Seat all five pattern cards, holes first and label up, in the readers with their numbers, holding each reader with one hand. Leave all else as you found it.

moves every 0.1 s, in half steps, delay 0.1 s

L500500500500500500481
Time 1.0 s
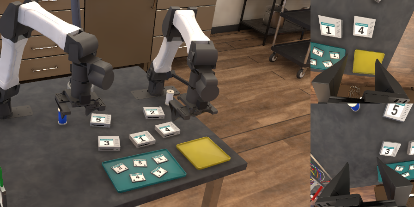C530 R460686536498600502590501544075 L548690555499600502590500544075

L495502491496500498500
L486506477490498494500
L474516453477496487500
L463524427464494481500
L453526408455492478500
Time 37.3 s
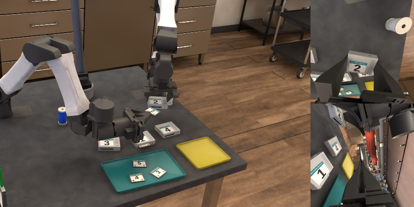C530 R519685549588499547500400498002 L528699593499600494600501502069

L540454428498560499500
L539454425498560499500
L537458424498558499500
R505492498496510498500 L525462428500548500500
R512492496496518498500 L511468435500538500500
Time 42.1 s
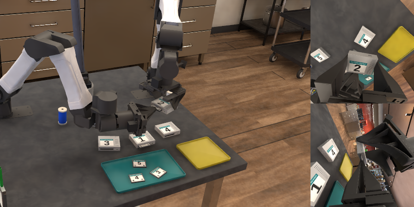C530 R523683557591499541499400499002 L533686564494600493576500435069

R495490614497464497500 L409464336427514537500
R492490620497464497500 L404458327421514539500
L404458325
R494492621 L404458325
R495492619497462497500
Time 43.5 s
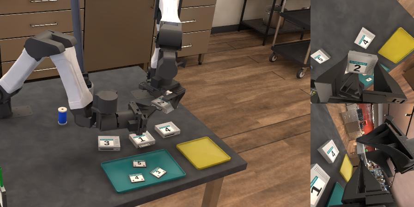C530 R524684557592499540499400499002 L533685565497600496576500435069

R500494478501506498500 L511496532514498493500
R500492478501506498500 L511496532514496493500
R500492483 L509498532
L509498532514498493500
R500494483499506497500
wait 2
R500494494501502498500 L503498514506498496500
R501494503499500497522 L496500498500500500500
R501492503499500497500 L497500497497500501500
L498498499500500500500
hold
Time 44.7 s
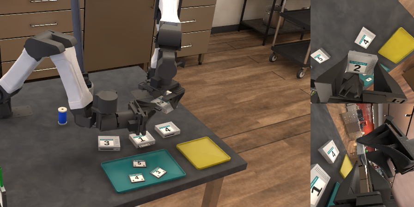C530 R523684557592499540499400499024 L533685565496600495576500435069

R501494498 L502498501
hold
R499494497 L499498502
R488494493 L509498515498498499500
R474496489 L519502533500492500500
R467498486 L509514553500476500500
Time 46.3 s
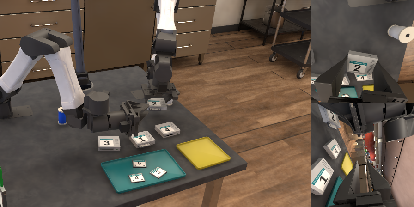C530 R517684554592499539499400499024 L525705597500600495599501515069

L498540504
L498528499
L500524500
L502514501
hold
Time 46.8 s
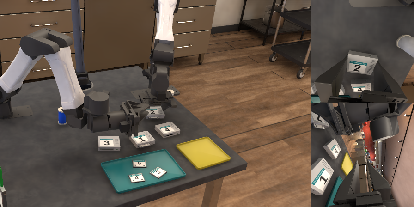C530 R517684554592499539499400499024 L524715598500600494598501521069

hold
L500500500500500500500
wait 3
R481496494 L501500498500500500510
R460498486 L500500500
R431500474 L500494500
R408498467 L499486502
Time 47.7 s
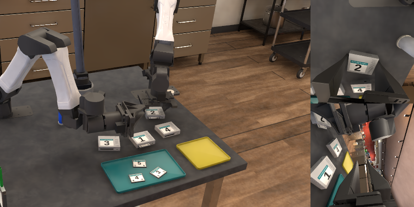C530 R510684551592499539499400499024 L524714599500600494598501521075

R394498459 L499468502
R397498456 L500452496
R411498460 L501438477495496496500
R427496468 L502438453491490494481
R444496477 L502456415486482492500
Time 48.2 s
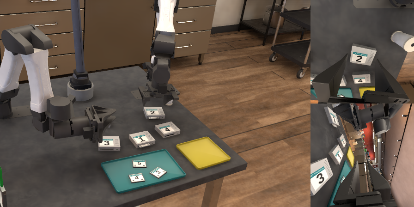C530 R489684541592498539499400499024 L524704596502600493597500522075

R460496486 L504482383483476489500
R477498493 L509496366482472486500
L513498361479472487500
L515496362477472487500
L512498364477472487500
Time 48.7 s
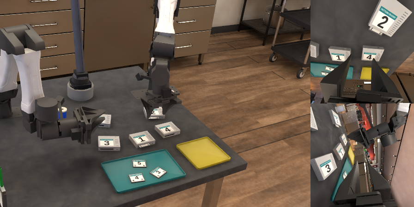C530 R483684539592498539499400499024 L526700567514597479590496543056

L514500365479470487500
L514502370479470487500
R498496499 L514502370480470485500
L512502369480472485500
L510502375481474488500
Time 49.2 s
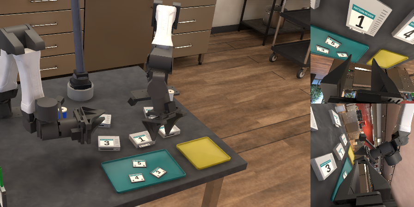C530 R483684539592498539499400499024 L530700534532589467576496565056

L507506391483476489500
L507514412487480490500
L505520429492486493500
L502524451497492497500
L499526470499496497500
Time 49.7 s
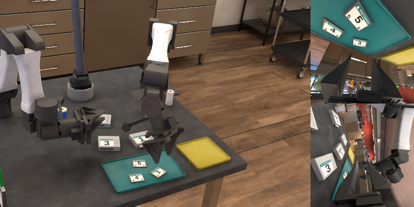C530 R483684539592498539499400499024 L532702511544582463564500577056

L499518487
hold
L499502497
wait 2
L500516500
L503528499
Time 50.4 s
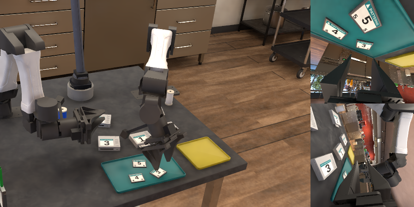C530 R483684539592498539499400499024 L532705508545582463563500577056

L498536499
L498536499
L503534499500500500500
L500530500
L500522500
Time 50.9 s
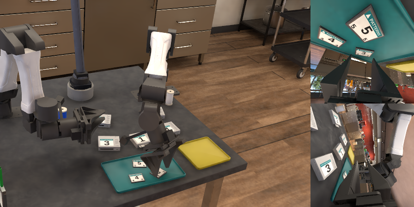C530 R483684539592498539499400499024 L532711508545581463563500577056

hold
L497514501
L499514502502500501482
L504514502
hold
L497514501500500500493
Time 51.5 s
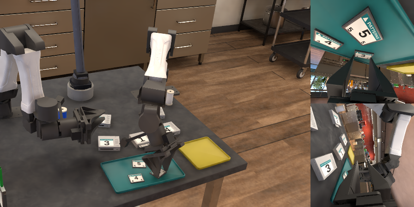C530 R483684539592498539499400499024 L532712508545581463564500577042

hold
L502516501502500501500
L500516500502500501504
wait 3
L499516502
hold
hold
L499498508
L500478517502502501500
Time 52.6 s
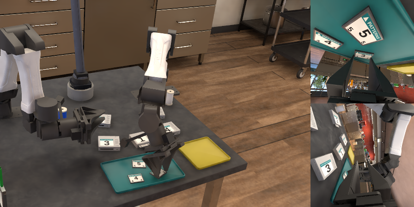C530 R483684539592498539499400499024 L532712507545581462564501577042

L493448534502514501500
L488426547500530500500
L488424551498546499500
L482440549496558498500
L476460549498564499500
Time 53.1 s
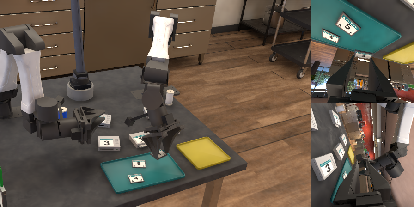C530 R483684539592498539499400499024 L531699517536581454579500561042

L477472551500566500500
L477476551500564500500
R502496501 L480474550498564499500
R514496503 L480472548498564499500
R531496504500502500500 L480472544498564499500
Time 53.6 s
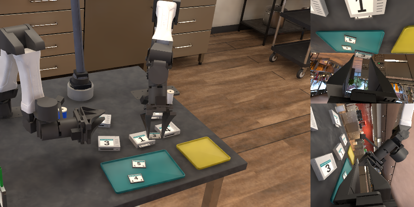C530 R483684539592498539499400499024 L524692530503581441600499504042

R556496510500506500500 L479474546498564499500
R576498516500508500500 L478476549498564499500
R588500518499508502500 L476476553500564500500
R591498520499508502500 L477474551500564500500
R581496518499506502500 L481476546498556499500
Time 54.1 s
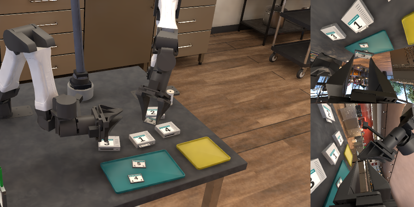C530 R499683542594499535499400499024 L519687541475580446590499456042

R569498515499506502500 L483478541498548499500
R550500509 L488480530498536499500
R535500505500504500500 L492484520497524501500
R518502503 L496488509497512501500
R508502501
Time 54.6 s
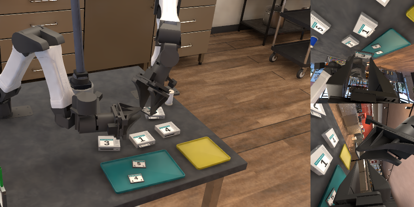C530 R512682545595499531499400500024 L516683549459580457571499430042

hold
hold
R509508506500498500490
R514512512
R517512516
R515508517
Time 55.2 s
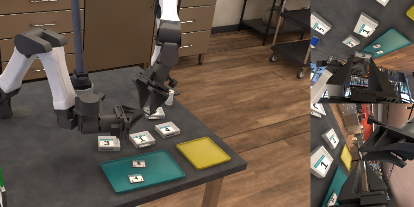C530 R514684546595499531499400500014 L516683549459580457571499429042

R514504512
R511502509
hold
hold
hold
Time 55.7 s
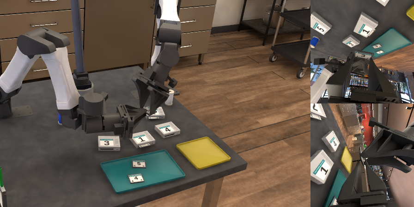C530 R516684549595499531499400500014 L516683549459580457571499429042

R504502502500500500495
hold
hold
hold
R503502499500500500492
hold
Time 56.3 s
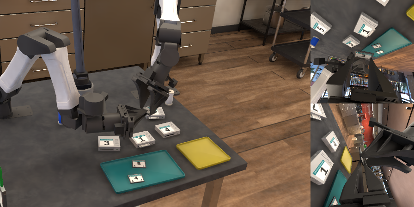C530 R516684549595499531499400500003 L516683549459580457571499429042

hold
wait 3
L500496500498500499533
hold
hold
hold
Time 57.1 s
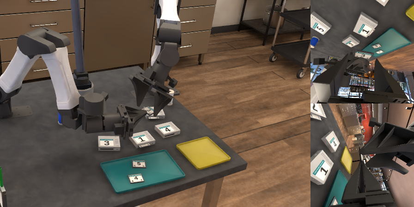C530 R516684549595499531499400500002 L516683549459580457570498429075

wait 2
R496502494 L509494506
R488502482 L519488516
R472502463 L514492525501490503500
R451502435 L495506524505472504500
R436500412 L467526512509456506500
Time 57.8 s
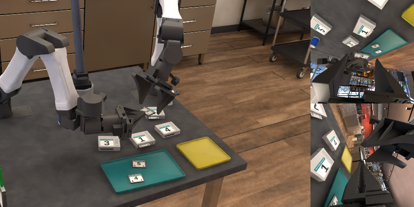C530 R514684545595499532499400500002 L518682551460580456572498431075

R429496398 L445538493509446504500
R431494394 L428542480509444506500
R435498394 L424542474509442506500
R443502406 L427546477509442506500
R452504422 L428552480509442504500
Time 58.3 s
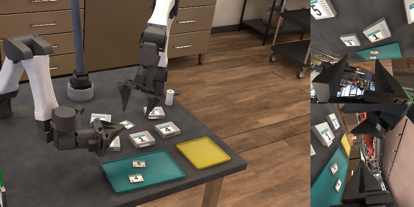C530 R498684521595499531499400500002 L505690549477582448595506468075

R459504440 L432554481509448506500
R470504458 L443552481507458505500
R481504473 L458544485503470503500
L476536490502482501500
R498502495 L489522495
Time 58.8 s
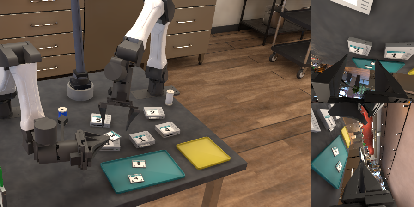C530 R489685508595499531499400500002 L491702545495585448599510508075

L494512498
L498506499
hold
hold
L497510501
L495512502
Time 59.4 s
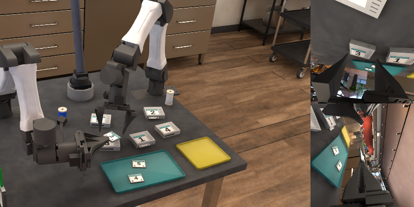C530 R489685507595499531499400500002 L489705544497585448599511511075

L495516502
L497518503
L496522500
L491522501
L489522500502500496500
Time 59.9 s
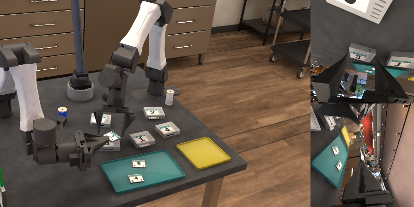C530 R489685507595499531499400500002 L488708545497585448599511511075

L491520501501500492500
L498522499502500486500
L503520499502500484500
hold
L501504498500500496500
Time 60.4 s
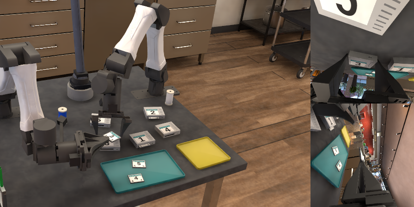C530 R489685507595499531499400500002 L487713545504586449599502511075

hold
L499502497501500498460
L498502499501500498460
L500502500501500498490
L500504500500500500490
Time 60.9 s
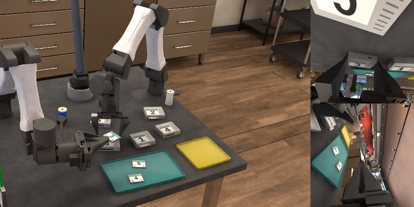C530 R489685507595499531499400500002 L487713545505586449599501511069

L500504500500500500490
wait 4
R508502512 L499484502
R519502527502502501500 L504464502501502498500
R527500541502506501500 L519434506500510500500
R531494551500506500500 L537414511497522501500
R535490557498506499500 L571416522495540502500
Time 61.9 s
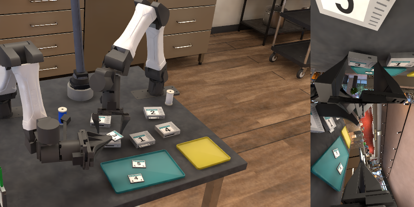C530 R492686512596499530500400499002 L489708546505587451600499509069

R535490557498506499500 L598434535496554500500
R538492556498506499500 L614450548496562498500
R538494556498508499500 L615454551498564499500
R538498556498508499500 L610454549498564499500
R537498558498506499500 L600456545498560499500
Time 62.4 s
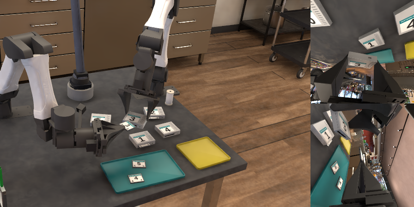C530 R501684525597500524500400499002 L512693555483586452594499466069

R538496556498506499500 L585460535497554501500
R535494557498508499500 L563462519496546500500
R531494556499508497500 L529470497496530500500
R529494555499506497500 L502482484497514501500
R526494543498504499500 L492492484
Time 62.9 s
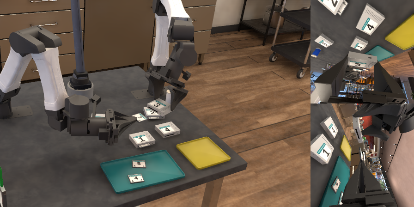C530 R509685539598500519500400499002 L531685562466586462572498431069

R518492529498504499500
R508494516
hold
R501496503
hold
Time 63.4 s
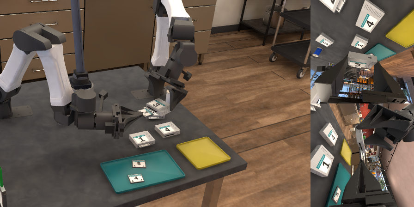C530 R513685546599500516500400499002 L530684560465586463571499429069

L498496495497502501500
R500494504 L493496495
R503496510498498499500 L489498495498502504500
R504496512 L491498494
R504496510501498498500 L491496494499500502500
R503492508 L495496496
R503492508 L497496497
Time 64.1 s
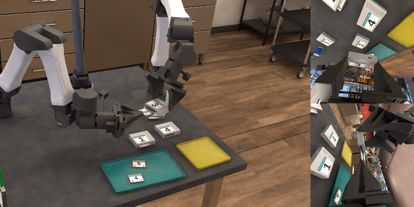C530 R514685548598501517501400499002 L529684560464586463570500429069

R503490508502500496500 L497498497498500499500
R503488508 L496498498501500498500
R503486510502498494500 L496498498
R503486510 L496500498500502500500
R501484509500496494500 L496500498499502497500
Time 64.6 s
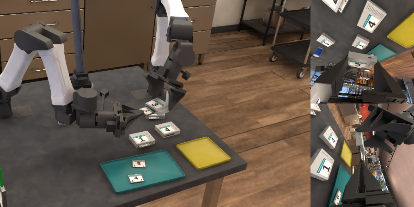C530 R514684548599500517500400498002 L529684561465587465571500429069

R500482511 L496500498499504497500
R500484511498494495500 L498498495497504501500
R498488510495494496500 L501496492494504504500
R497492512493492495500 L500494489
R497494512494492498500 L501496487492504503500
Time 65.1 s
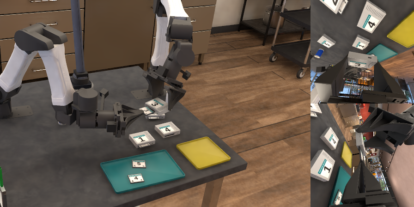C530 R514684549598500519500400498002 L529684561465587465569499428069

R495496511494492498500 L498494488493508501500
R495498513496492498500 L497496490492510499500
R495498513498492499500 L496494490493510497500
R494498510498492499500 L496494490493510497500
R498498516 L486490486491508501500
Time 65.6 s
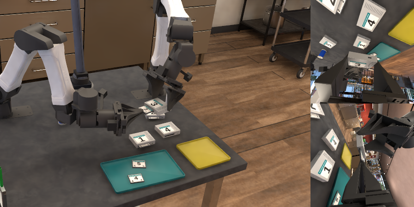C530 R513684550598499522499400501002 L528684561462586465565498424069

R502496522501492498500 L479486478489506506500
R503496525 L470480473487504510500
R505500530500492500500 L471478471487502510500
R504502527 L474480472
hold
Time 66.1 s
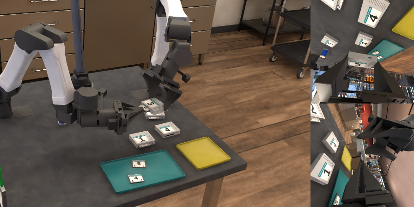C530 R513683552597499524498400500002 L525684560460584465563498422069

hold
L479478472
R503502525 L477476471485506511500
R505500535498490499500 L470472462480508513500
R508500544498486499500 L460464449474510517500
R510500556498482499500 L449454439468514521500
R510498567498480499500 L439444426461518527500
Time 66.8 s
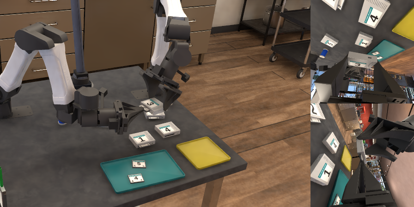C530 R514683553597499524499400500002 L525684559460585465563498422069

R508498577498476499500 L429434415453522531500
R506498587499472497500 L419424407447524535500
R504498592499468497500 L412418402444526538500
R505496595 L408416398440528541500
R505496595496468498500 L408414398
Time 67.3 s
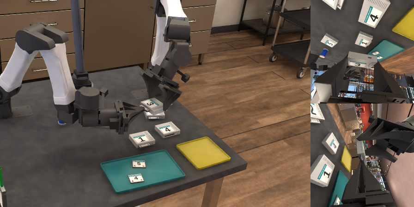C530 R514683554597498525498400500002 L524683559459584465562497422069

L408414398439530540500
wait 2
R504496586498470499500 L418424409447526535500
R503496572498476499500 L428438421456522530500
R503496557498480499500 L445452439465516523500
R503496540498486499500 L461466458476510516500
R502498522498492499500 L477480476487506510500
R502498505500498500500 L494492493497502503500
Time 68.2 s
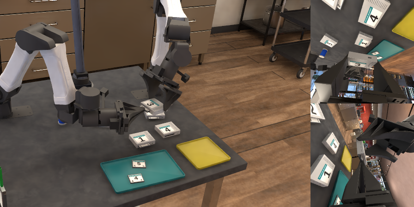C530 R514683553597499524499400500002 L525684559460585465563497423069

R501498492500504500500 L505498509503498497500
R499498482500506500500 L513504520509496493500
R499498480500506500500 L513504522511496494500
L510504523
hold
hold
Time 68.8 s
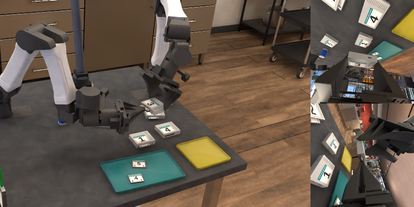C530 R515684552597499522499400500002 L526684560462586465564498423069

R500498496500502500500 L501502513505500498500
R500498504500500500522 L496496505500502500500
R500500504 L498496504500500500500
R500500500500500500500
L498498504500500500500
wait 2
R500498500 L500496504
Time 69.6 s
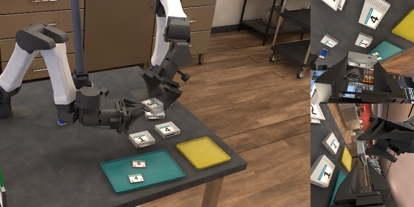C530 R515684553597499523499400500024 L525684560461585465564498423069

R489498491 L508498512500496500500
R477496478 L507502516500490500500
R457496450 L479516498499470502500
R445496424 L440528472499450502500
R434498402 L414536452497438501500
